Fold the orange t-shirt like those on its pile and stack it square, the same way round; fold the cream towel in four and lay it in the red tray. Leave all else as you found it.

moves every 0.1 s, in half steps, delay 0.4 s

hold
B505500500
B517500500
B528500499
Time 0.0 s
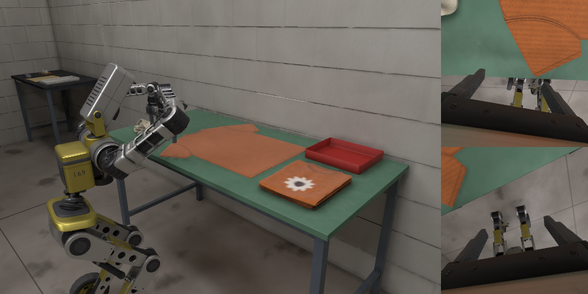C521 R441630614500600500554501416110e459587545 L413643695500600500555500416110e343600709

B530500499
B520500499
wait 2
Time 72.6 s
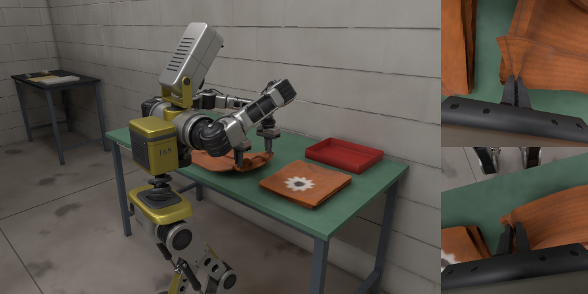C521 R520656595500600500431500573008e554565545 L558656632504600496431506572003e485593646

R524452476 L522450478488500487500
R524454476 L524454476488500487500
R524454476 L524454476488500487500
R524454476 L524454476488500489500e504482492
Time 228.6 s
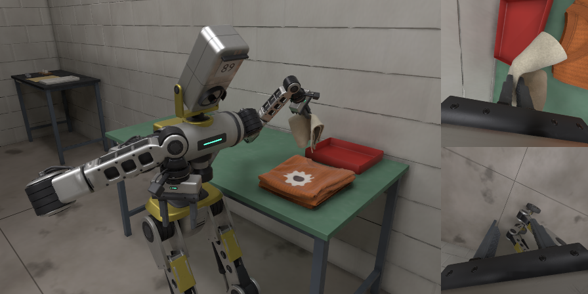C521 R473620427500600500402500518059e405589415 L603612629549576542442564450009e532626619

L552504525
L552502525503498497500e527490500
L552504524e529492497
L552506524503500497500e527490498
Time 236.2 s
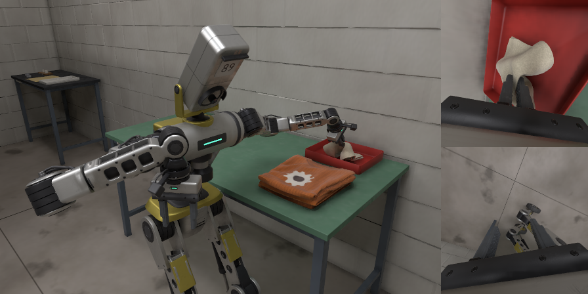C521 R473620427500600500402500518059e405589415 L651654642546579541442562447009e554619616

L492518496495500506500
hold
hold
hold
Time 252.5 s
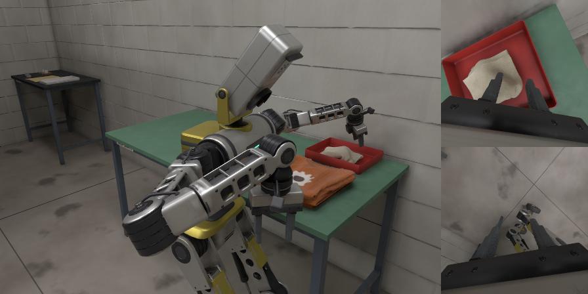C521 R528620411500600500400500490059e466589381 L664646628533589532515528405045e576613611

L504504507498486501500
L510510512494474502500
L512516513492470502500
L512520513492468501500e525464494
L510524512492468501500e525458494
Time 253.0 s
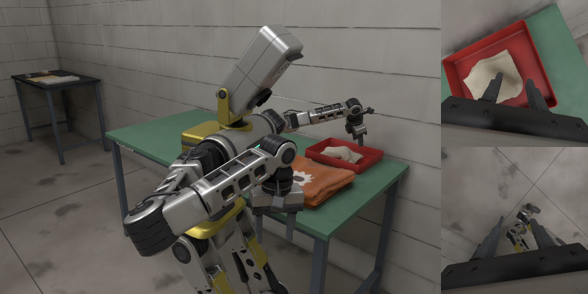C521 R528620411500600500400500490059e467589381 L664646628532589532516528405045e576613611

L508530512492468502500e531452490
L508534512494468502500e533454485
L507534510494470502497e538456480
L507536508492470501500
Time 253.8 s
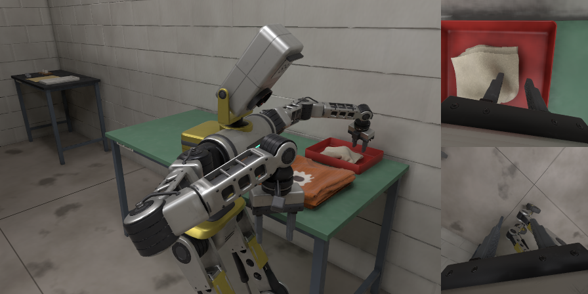C521 R528620411500600500400500490059e467589381 L668657633514593533557520420042e588597606

L502516499e516504484
Le504500499
L498500501500500500500
hold
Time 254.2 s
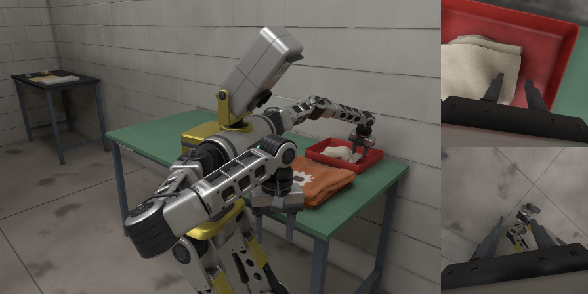C521 R528620411500600500400500490059e467589381 L670667635508594532570518431042e599593597

hold
L499506503
L500512506
L501516508
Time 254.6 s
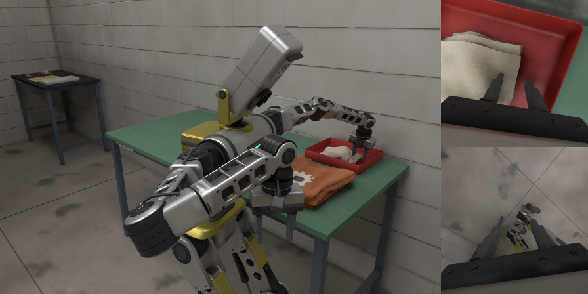C521 R528620411500600500400500490059e467589381 L670668635508595531571517432042e601594595

L500516506
L499514504
L499514503
L500512500
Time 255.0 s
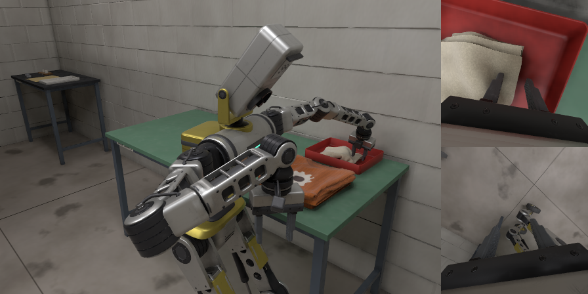C521 R528620411500600500400500490059e467589381 L670669636508595531571517432042e601595594

hold
L500506500
hold
hold
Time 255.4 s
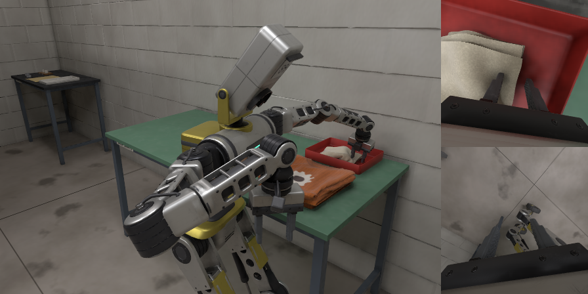C521 R528620411500600500400500490059e467589381 L670672636508595531571517432042e603597593

L500506500503498501500
L500506500506498505496
L499506503506498506500
L499506503504498505495
L497506503504498505500
L495506504504498505495
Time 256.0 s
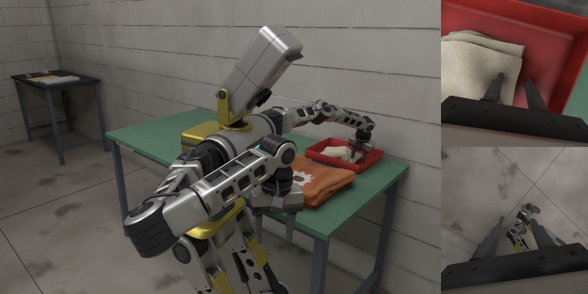C521 R528620411500600500400500490059e467589381 L670672636506594533571519433041e603597592

L494506506506498505500
L495506506506498506495
L494506506507496508500
L495504504506496506493
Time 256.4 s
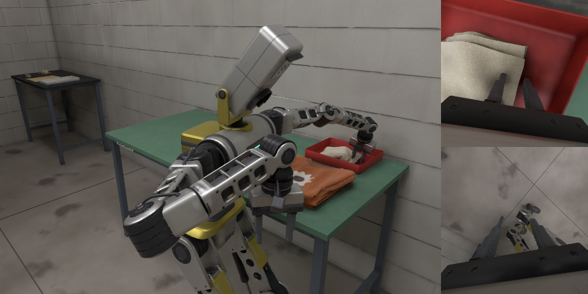C521 R528620411500600500400500490059e467589381 L669672637502593537571524434029e606599589

L494504506506498506500
L494504506504498505495
L493506504503498503500
L495506504501500502493
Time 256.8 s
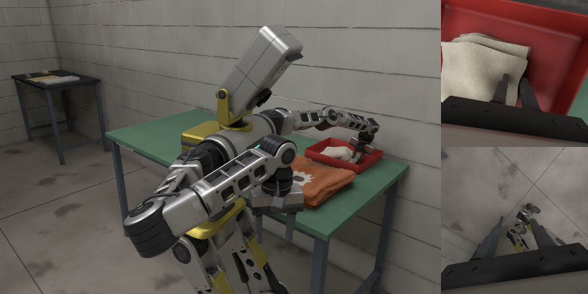C521 R528620411500600500400500490059e467589381 L669672638497591541572531437017e608602585

L495504504500500500493e495500512
L495506504500500500495e494500514
L497506503500500500495e497500511
L497506503501500502495
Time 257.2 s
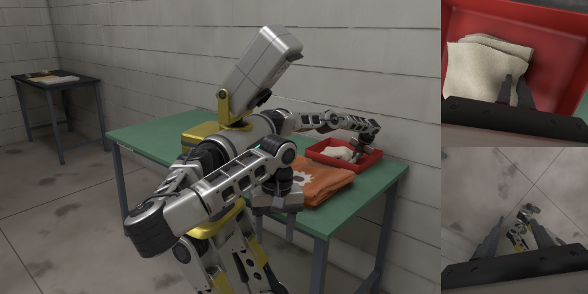C521 R528620411500600500400500490059e467589381 L668672639494590544571534439010e609605583

L498506501
hold
hold
hold
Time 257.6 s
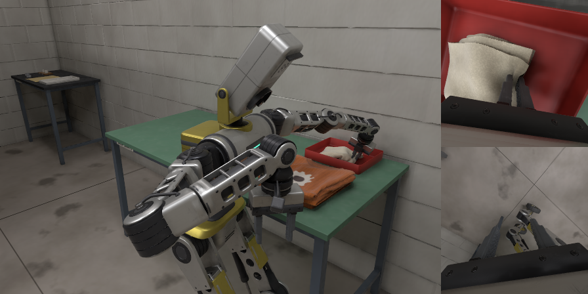C521 R528620411500600500400500490059e467589381 L667672639494590544571534439010e608604585

hold
L497492499
L497478499
L497470499
L497468499
L497468499
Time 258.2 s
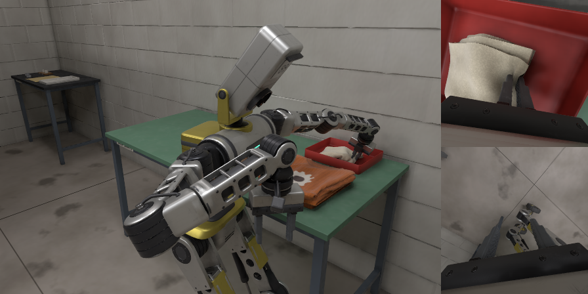C521 R528620411500600500400500490059e467589381 L667672639494589544571535439009e608605584

L496468499
L496468499
L496470501
L496480501
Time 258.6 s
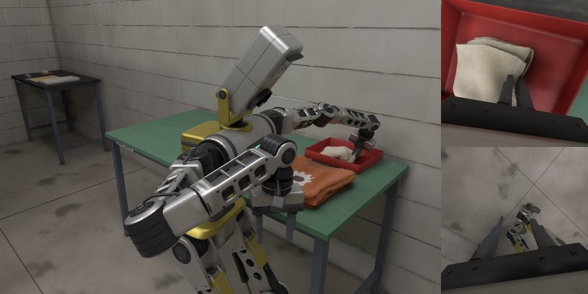C521 R528620411500600500400500490059e467589381 L667666639494590544571535439009e605598590

hold
hold
hold
hold
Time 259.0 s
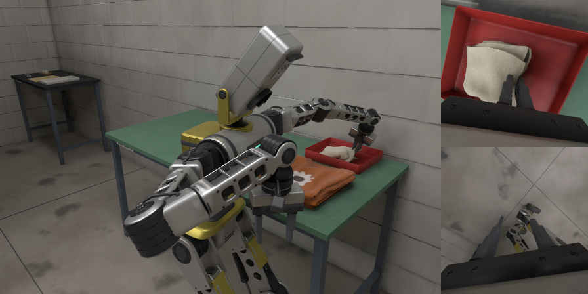C521 R528620411500600500400500490059e467589381 L666659639494590544571535439009e602594594

L503490503499496498500
L504478505499494498500
L501474504499492498500
L501474504499492498500
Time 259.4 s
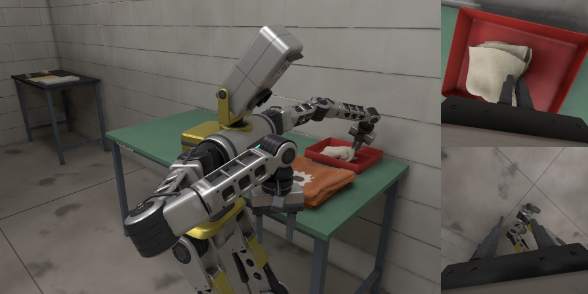C521 R528620411500600500400500490059e467589381 L666658639494590544571535439009e602594594

L504474505499492496500
L503474503499492496500
L502474506499492498500
L502476506499492498500
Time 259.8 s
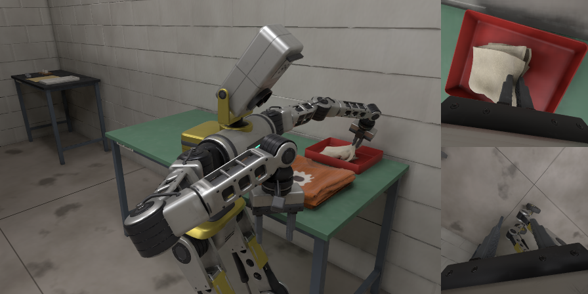C521 R528620411500600500400500490059e467589381 L666654640493590543574533442009e602593593

L503486501
hold
hold
L501500502
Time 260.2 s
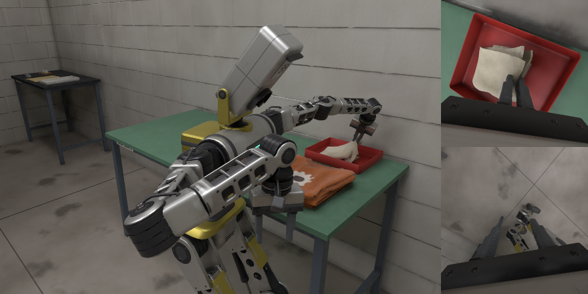C521 R528620411500600500400500490059e467589381 L667648641493591542579531446009e604592592

hold
hold
hold
hold
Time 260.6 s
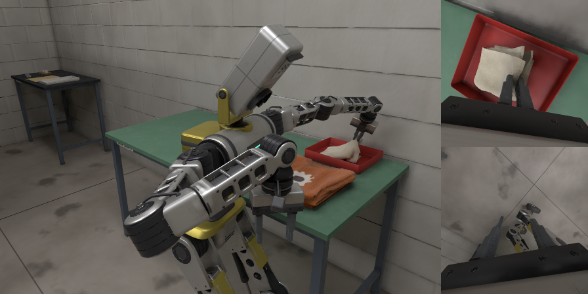C521 R528620411500600500400500490059e467589381 L667647641492591542579531447009e605592590

L501500497
L510502493503498497500
L521506487506498494500
L525510486506498494500
L521512487506498492500
L519514488504500492500
L516516491505500494500
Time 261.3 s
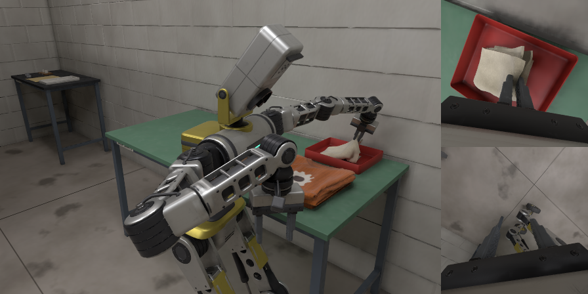C521 R528620411500600500400500490059e467589381 L668647641493590542580530448009e605592590

L516520491505500496500
L515524493505500496500
L513526494503500495500
L511526494503500495500
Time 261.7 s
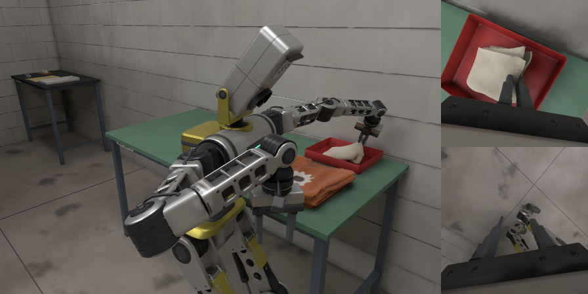C521 R528620411500600500400500490059e467589381 L672650638497589546582528450009e606593588

L505518496
hold
hold
hold
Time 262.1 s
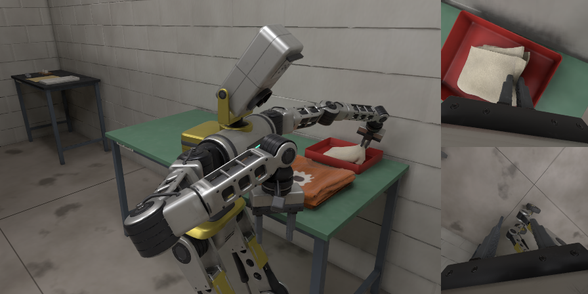C521 R528620411500600500400500490059e467589381 L675655636500587549583527451009e608596585

hold
hold
hold
hold
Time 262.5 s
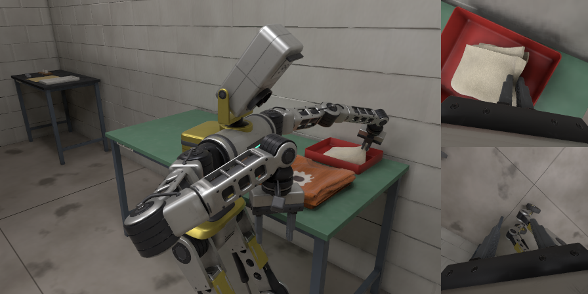C521 R528620411500600500400500490059e467589381 L676657635501587549583527451009e609597584

L506510500502500499500
L510520499503500497500
L510528497505500496500
L506526498
L506526498501500497500
L506526498501502497500e507532475
L501528497e506536473
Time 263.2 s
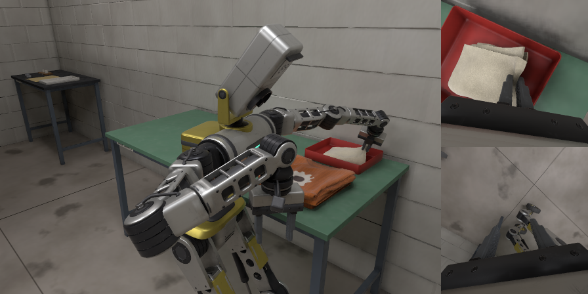C521 R528620411500600500400500490059e467589381 L677659635502586550583527452009e610600582

L499528498502500499500e504536472
L497516499e501522483
L498506501502500499500
hold
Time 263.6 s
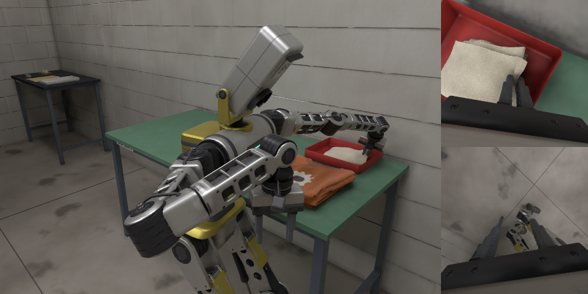C521 R528620411500600500400500490059e467589381 L678665635504585552584526452009e611605578

hold
hold
hold
L503498501497500499510
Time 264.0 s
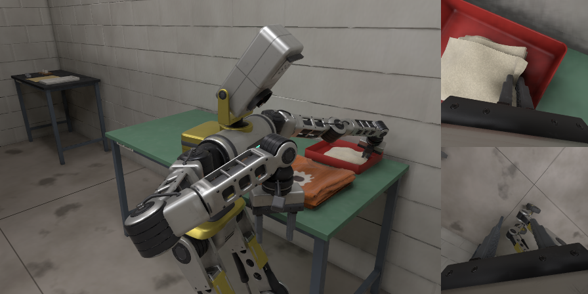C521 R528620411500600500400500490059e467589381 L678669635504585553584526452009e612611573

L503498503497502497519
hold
hold
L501500502
hold
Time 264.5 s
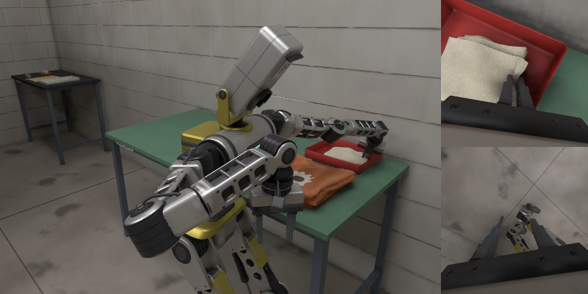C521 R528620411500600500400500490059e467589381 L678669635505585553584525452018e612610574

hold
hold
hold
R500492500e500490500 L500492500e499490503
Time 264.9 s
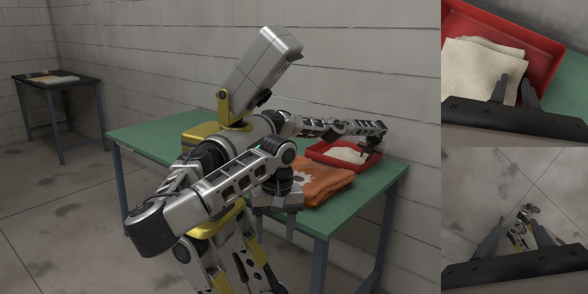C521 R528620411500600500400500490059e467589381 L679669635506585552584524451028e612611574

R500476500e500476500 L500476500e499474503
R500460500e500462500 L500460500e499464498
R500450500e502456499 L499450498e501458496
R500448500e502454499 L499448498e501454497
R500450500e502454499 L500450500e500452500
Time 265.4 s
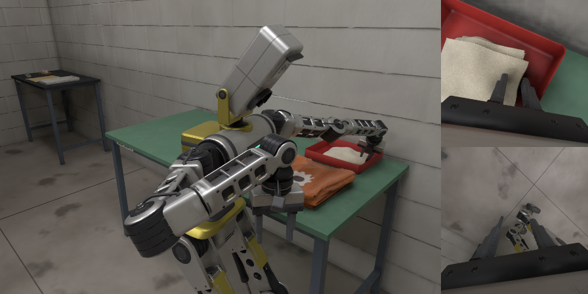C521 R528619411500600500400500490059e467588381 L679668635506585552584524451028e612610574

R500454500e500454500 L498454501e500454500
R500456500e500454500 L498456501e500454500
R500458500e498454501 L500460500e500456500
R500468500e496458501 L500468500e497458505
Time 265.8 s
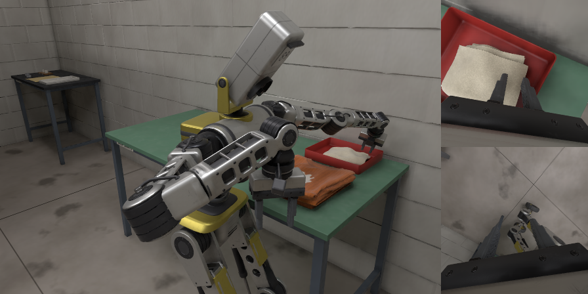C521 R528609411500600500400500490059e467579381 L679658635506585552584524451028e612601574

R500484500 L500484500e497476505
hold
hold
hold
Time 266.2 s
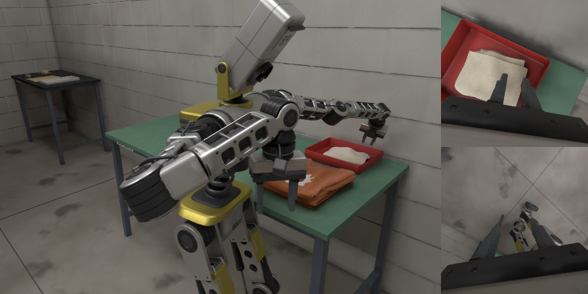C521 R528599411500600500400500490059e467569381 L679648635506585552584524451028e612591574

hold
R500500500
L498500501
L497504503498500501500
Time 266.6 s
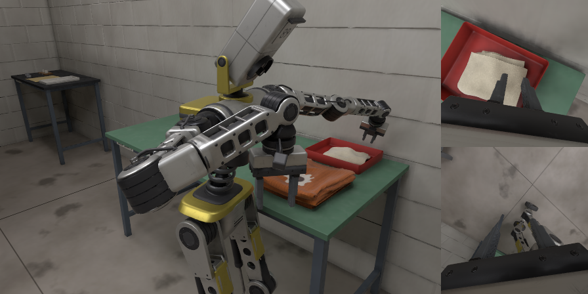C521 R528598411500600500400500490059e467567381 L679646635506585552584524451028e612588574

L494508506496500501500e493484519
L489508512494500502500e489476531
L488510510492502501500e481478540
L486510509492504501500
